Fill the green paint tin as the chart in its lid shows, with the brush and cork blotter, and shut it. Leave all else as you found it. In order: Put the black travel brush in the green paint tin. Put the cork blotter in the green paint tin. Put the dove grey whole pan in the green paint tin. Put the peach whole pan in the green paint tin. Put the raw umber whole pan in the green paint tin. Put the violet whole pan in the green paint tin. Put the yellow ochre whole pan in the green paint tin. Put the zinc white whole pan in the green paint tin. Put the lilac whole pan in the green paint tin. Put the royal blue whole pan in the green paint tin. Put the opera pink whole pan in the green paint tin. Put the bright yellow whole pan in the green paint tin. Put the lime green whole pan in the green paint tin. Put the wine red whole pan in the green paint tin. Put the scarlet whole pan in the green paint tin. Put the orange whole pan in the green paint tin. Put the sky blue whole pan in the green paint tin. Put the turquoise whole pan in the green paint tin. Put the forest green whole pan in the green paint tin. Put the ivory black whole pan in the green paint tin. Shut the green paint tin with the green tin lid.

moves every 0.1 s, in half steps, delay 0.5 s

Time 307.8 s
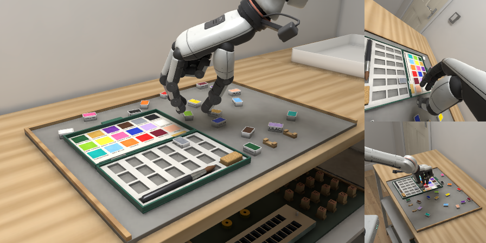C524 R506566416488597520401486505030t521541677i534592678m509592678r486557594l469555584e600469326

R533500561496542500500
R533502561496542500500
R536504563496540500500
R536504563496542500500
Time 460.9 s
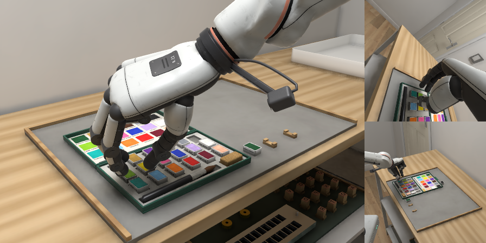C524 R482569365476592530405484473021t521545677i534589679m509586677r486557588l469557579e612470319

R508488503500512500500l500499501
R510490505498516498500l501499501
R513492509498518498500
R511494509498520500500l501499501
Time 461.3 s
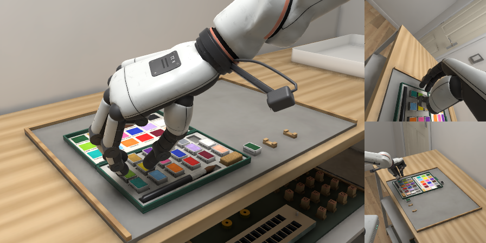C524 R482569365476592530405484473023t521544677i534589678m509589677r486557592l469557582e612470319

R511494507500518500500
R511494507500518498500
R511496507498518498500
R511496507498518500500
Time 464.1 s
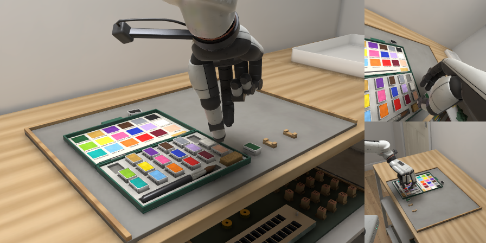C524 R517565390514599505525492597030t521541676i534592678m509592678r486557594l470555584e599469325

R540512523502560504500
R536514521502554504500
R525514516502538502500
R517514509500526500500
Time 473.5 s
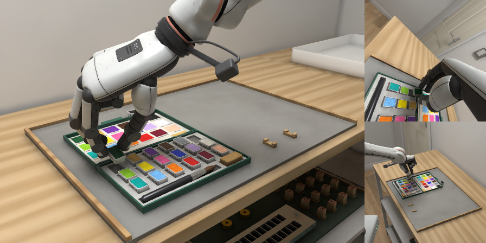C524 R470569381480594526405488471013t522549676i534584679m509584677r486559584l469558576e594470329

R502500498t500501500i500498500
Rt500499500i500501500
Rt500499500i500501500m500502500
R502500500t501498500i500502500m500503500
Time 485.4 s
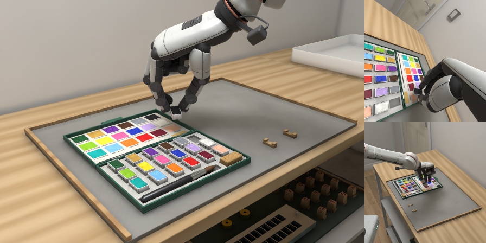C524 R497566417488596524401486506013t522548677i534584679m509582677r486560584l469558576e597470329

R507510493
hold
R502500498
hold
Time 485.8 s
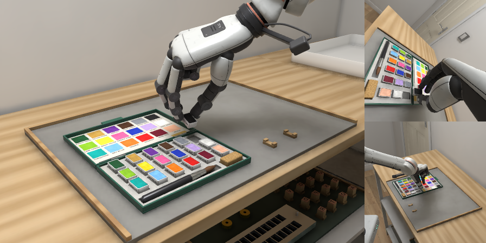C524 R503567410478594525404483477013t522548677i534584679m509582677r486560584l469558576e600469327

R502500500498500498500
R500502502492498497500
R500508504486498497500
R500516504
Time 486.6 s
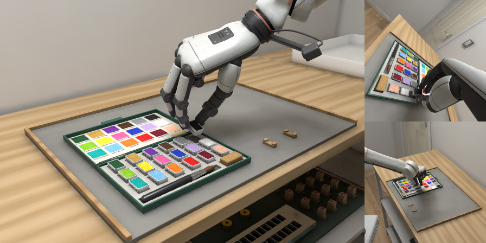C524 R504569407475594522406483469013t522548677i534584679m509582677r486560584l469558576e598470330

Rt501504499i499495498
R504500498t500501500i500498500
R504502498t500499500i500501500
Rt500498500i500501500m500502500
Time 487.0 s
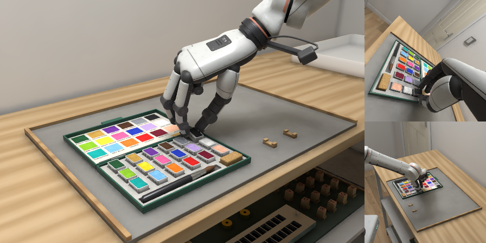C524 R504574408476596516407482469013t522548677i534584679m509582677r486560584l469558576e596470333

Rt501497500i500501499m500503500
Rt501495500i500502499m500503500
Ri500502500
Rt501494501
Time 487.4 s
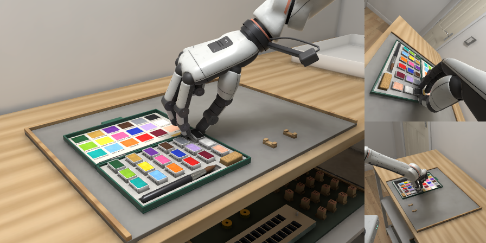C524 R505574408476596516407482469013t522549676i534584679m509582677r486560584l469558576e596470333

R502498500i500502501
R502494500t501493502
R502488500t500493502
R502478500t500493502
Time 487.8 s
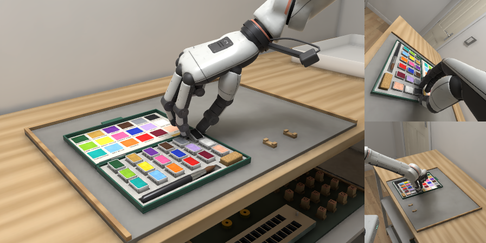C524 R505574407476596516407482469015t522549676i534586678m509585677r486560584l469558576e596470333

R502472500
R502480500t499502500i500501500m500501501r500499503l500499502
Rt499504499i500500499r500500504
Rm500502501r499501505l500499502
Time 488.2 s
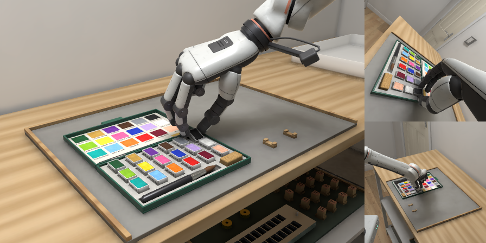C524 R505574407476596516407482469018t523547676i534587679m509585677r486560584l469558576e596470333

Rr499501504l500500502
Rt500501500r500500503l500500502
Rl501500502
R500494500500502500500r500499502l501500502
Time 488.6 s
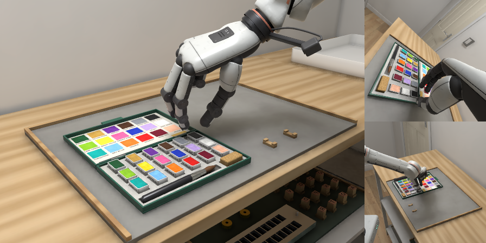C524 R505570407476596516406482469025t522541678i534588679m509586677r486559585l469558577e598470331

R498484498500508498500l501500502
R496476496498518496500l500500502
R494474497495528494500r500499501l500500502
R490476497495534492500r500499501
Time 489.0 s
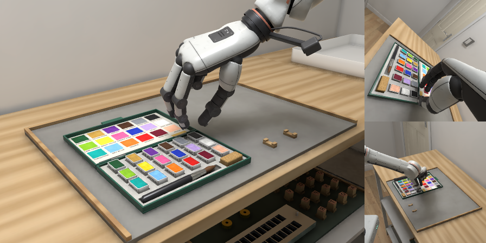C524 R505570407476596516406482469021t522545677i534588678m509587678r486560590l469557580e597470331

R488478495495536490500r500499501l501499502
R490480495495536490500r500499501
R490482497495536492500
R490484497495534494500
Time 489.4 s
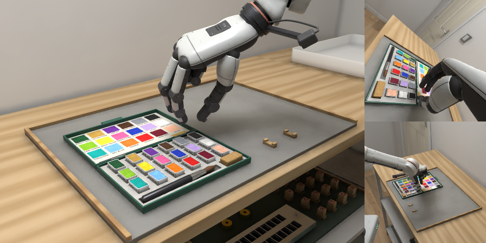C524 R505567407479596517404483476021t522545677i534588678m509587678r486559592l469557582e599470329

R490484497494532497500
R492486497494532497500
R492488497494532497500
R492488497494532497500
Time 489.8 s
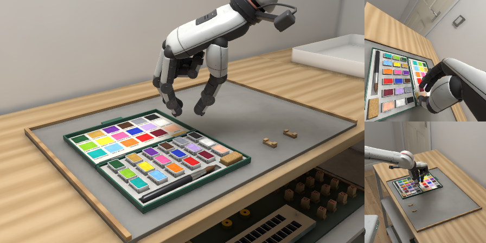C524 R502563406492598516401491506021t522545677i534588678m509587678r486557594l470556584e602469323

R490486497492534495500
R490488499492536497500
R490488499492538497500
R490488497490540497500
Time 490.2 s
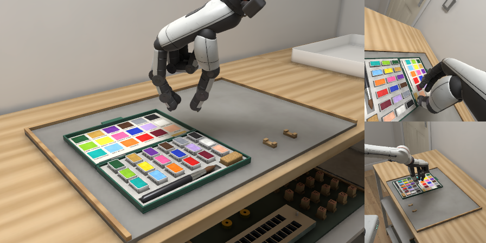C524 R501560406499599512405495530021t522545677i534588678m509587678r486557594l470555585e604469322

R490488499488542499500
R492492499490538499500
R494496499492528499500
R498498498496518498500
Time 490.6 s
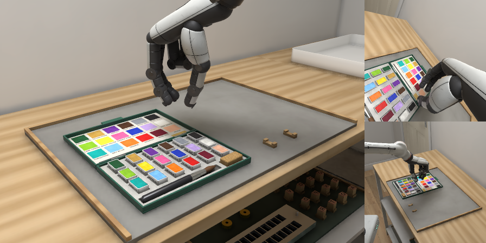C524 R498558405503600505416500554021t522545677i534588678m509588678r486557594l470555585e603469323

hold
hold
hold
hold
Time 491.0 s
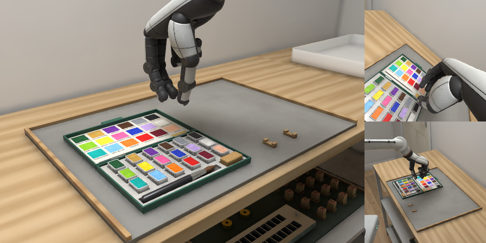C524 R496556404505600496435506576021t522545677i534588678m509587678r486557594l470555585e601469325

hold
hold
R502500502
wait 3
R489502507498500500500
R474508518
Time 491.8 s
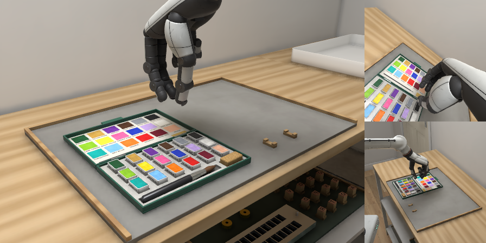C524 R496556404505600494439508579021t522545677i534588678m509588678r486557594l470555585e600469326

R447516535496500498500
R424522549494500497500
R409530560493500495500
R405534563494500497500
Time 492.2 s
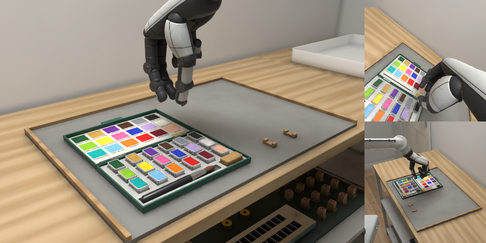C524 R496556404505600494439508579021t522545677i534588678m509587678r486557594l470555585e599469326

R407538560494500499500
R419538555496500498500
R441532539
R466524521500500502500
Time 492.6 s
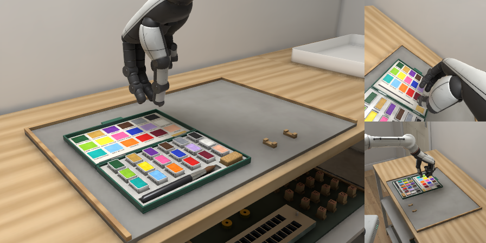C524 R483560413508599490439513578021t522545677i534588678m509587678r486557594l470555585e587471335

R487510507
R498502502
hold
hold
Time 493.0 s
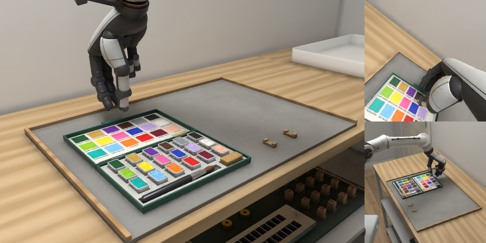C524 R464569425512598485439519577021t522545677i534588678m509588678r486557594l470555585e565482351

hold
hold
R500496498
R500494498
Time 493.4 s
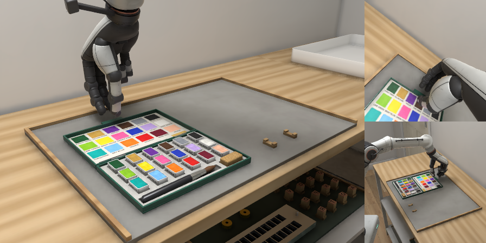C524 R461571427511598485439519577021t522545677i534588678m509588678r486557594l470555585e560485354

hold
hold
hold
R504514500
R504530500502502498500
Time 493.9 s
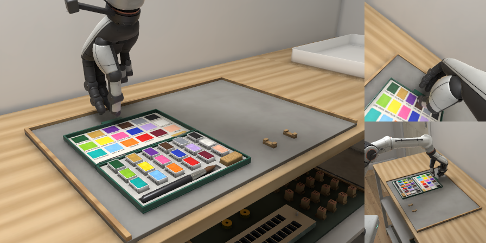C524 R461571427511598485439518577021t522545677i534588678m509588678r486557594l470555585e561485354

R504532498
R504518496500500500500
R507506493
R511502489
R511500487
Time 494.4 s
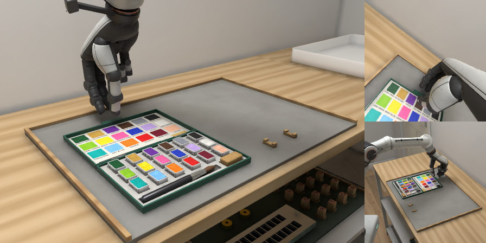C524 R460571427511598485439518577021t522545677i534588678m509588678r486557594l470555585e561485354

R507500491i499499500
R505498493
R504494496i499497500
R504488496i500497499m500497499
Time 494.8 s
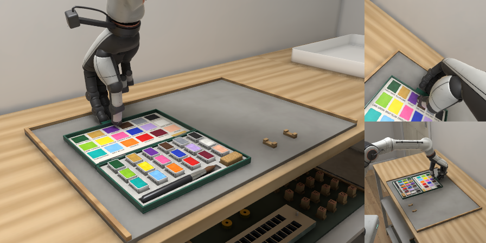C524 R461577427511598485440519578021t522545677i534588678m509588678r486557594l470555585e560486354

R504480496i500496499
R506470495m500496499
R505462493i499495499m500495499
R507454491
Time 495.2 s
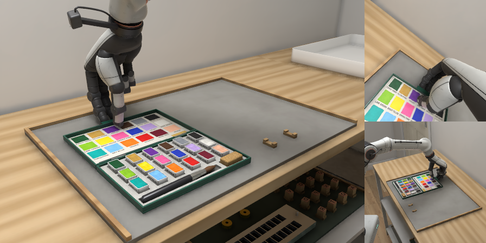C524 R462577425511598486440518578023t522545677i534590679m509590678r486557594l470555585e561484353

R511446487i499494498m499495498
R516440480502500502500m499495498
R522436472506500503500m499494498
R529434463509500507500
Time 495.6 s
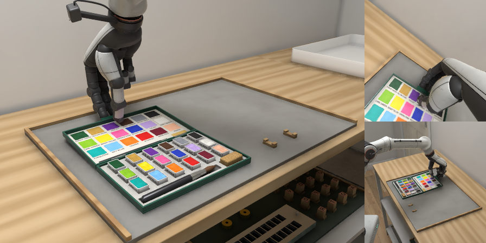C524 R462573425511598486440518578023t522545677i534590679m509590679r486557594l470555585e562484352

R536436455511500509500
R543440446513500509500
R547446442515500511500
R551452437515498513500i500499500m500499499
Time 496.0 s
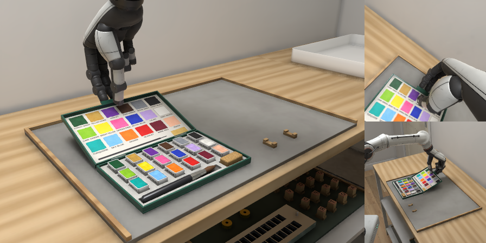C524 R464562424510599487440517578022t522545677i534588678m509589678r486557594l470555585e566481350

R554456433515502513500i500503501m501501500
R554468429515514509500i501504501m501503501
R554478427515526509500t500498500i500505501m500505501
R555494435513532507500
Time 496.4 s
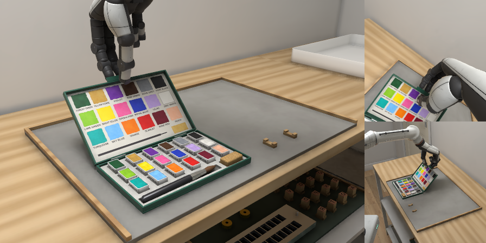C524 R470548416503600496439505579019t522545677i533585677m508585677r486557594l470555585e579474339

R556506447513534507500i500502500m500503500
R550516455514534505500t500496500i500504500m500504500
R544524456514532503500t500498500i500502500m500502500
R540532456512532501500t500494500i500506500m500506500
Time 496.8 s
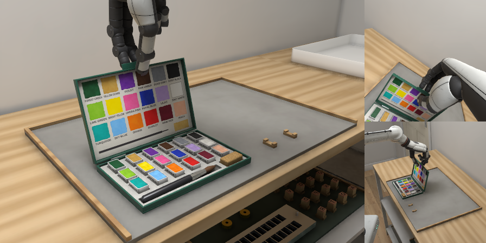C524 R480540402494599508443489581019t522545677i533586678m509586677r486557594l470555585e599469325

R544538454512532501500t500498500i500502500m500502500
R543540458510530499500t500493500i500507500m500507500
R539546460508530497500t500498500i500501500m500501500
R535552467508530497500t500494500i500506500m500506500
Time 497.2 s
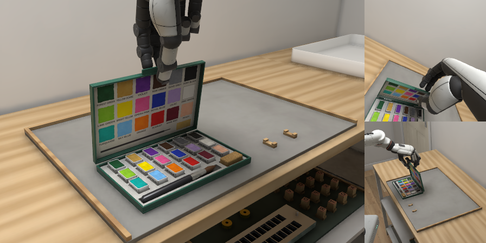C524 R491540390490597522465476591026t522543677i533590678m509590678r486557594l470555585e613470321

R532556471506526497500t500499500i500501500m500501500
R526554478502516498500t500495500i500505500m500505500
R521550482
R515546487
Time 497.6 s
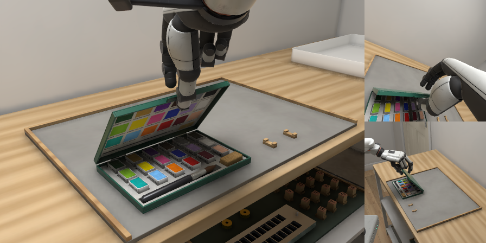C524 R499546382493594532484467593035t521538677i533595678m509595678r486557594l470555585e613470324

R511542491
R507536493
R506530495
R506526495
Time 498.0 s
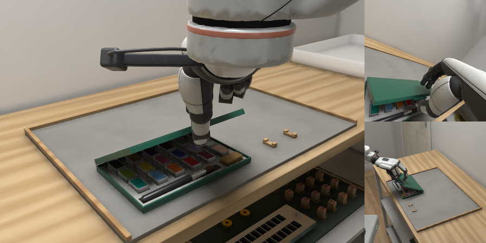C524 R506557375499592538502462592044t521533677i533599678m509599678r486557594l470555585e606469324

R506522497t501501499
R508512495
R507502489498502500500
R496492482486502501500t501502500
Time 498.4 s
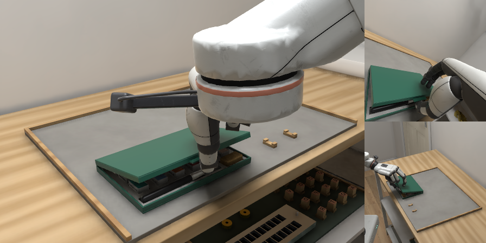C524 R509568373500592538503462592051t521530677i533602678m509602678r486557594l470555585e602469324

R484486477474500500500
R478484474468500501500
R477486472468500501500
R484490479474500500500t500499500
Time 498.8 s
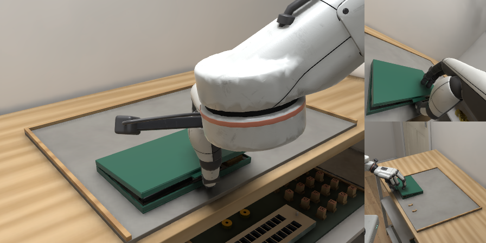C524 R510573372501593538503462592052t521529676i533602678m509603678r486557594l470555585e600469324

R491494487482500502500
R495496494
R500496498496498500500
hold
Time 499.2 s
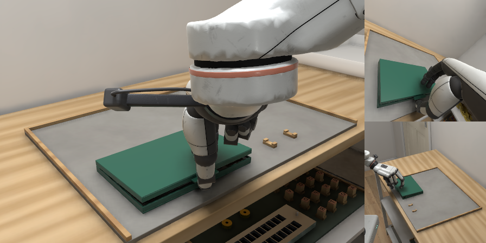C524 R507571366501597523504477597050t522531676i533602678m509602678r486557594l470555585e603469324

hold
hold
hold
R502502502
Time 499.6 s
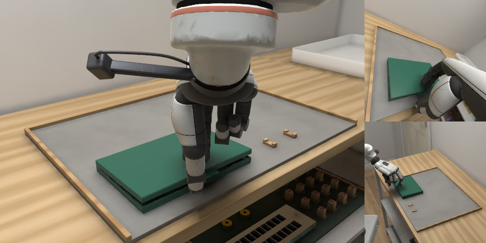C524 R504570362500600510504490599050t522530676i533602678m509602678r486557594l470555585e603469324

hold
hold
R502498502
hold
hold
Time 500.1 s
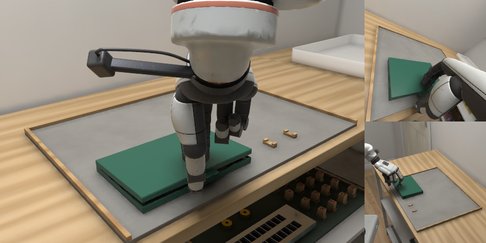C524 R504570362500600509503491600050t522530676i533602678m509602678r486557594l470555585e604469324

R502506500
R502512500
R500518502
R500520502
R502522500
R502522500
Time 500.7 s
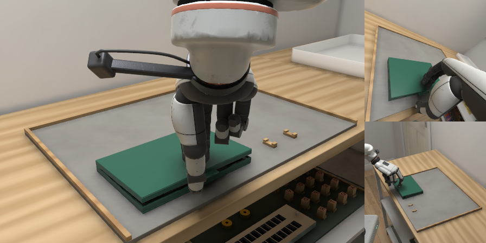C524 R504570362500600509503491600050t522530676i533602678m509602678r486557594l470555585e604469324

R502522500m500501501
R502522500496500498500i501502501
Rm501502502
Ri502503501
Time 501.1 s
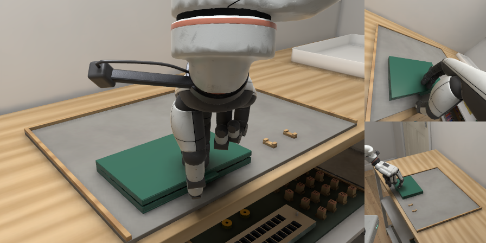C524 R504573362500600510504490599050t522530676i533601678m509602677r486557594l470555585e602469324

R502518500
R502506500m500503502
R502486500t500497500i501507501m500507502
R502446502t500491501i501513501m500513502
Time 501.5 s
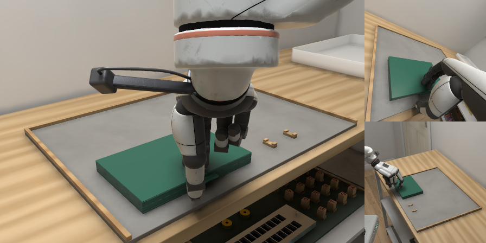C524 R504573362499599512504488599049t522530676i533601677m509601677r486557594l470555585e602469324

R500410502t500490500i499511500m500511500
R502410500i499505499m500506499
R502432500m500500499
R502464500
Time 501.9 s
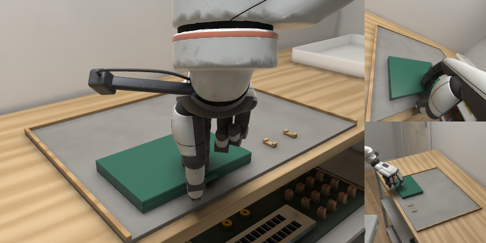C524 R504573362500599512504488599050t522530676i534602678m509602678r486557594l470555585e602469324

hold
hold
hold
hold
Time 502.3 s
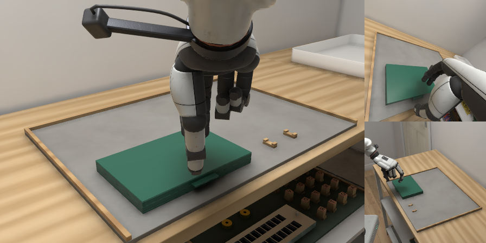C524 R504558362500600509504491600072t522521677i534614678m509615679r486557594l470555585e608470324

hold
hold
R502498502
hold
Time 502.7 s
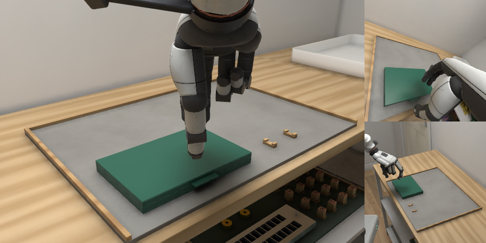C524 R504554362500600509504491600072t522520676i534613678m509613678r486557594l470555585e609470324

hold
hold
hold
hold
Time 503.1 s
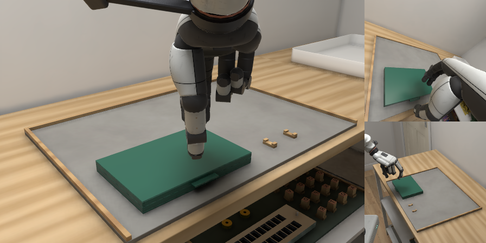C524 R504554362500600509504491600072t522520676i534613678m509613678r486557594l470555585e609470324

hold
hold
hold
hold
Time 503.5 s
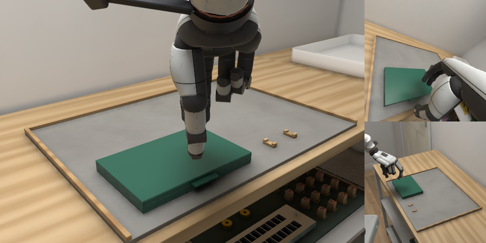C524 R504554362500600509504491600072t522520676i534613678m509613678r486557594l470555585e609470324

done
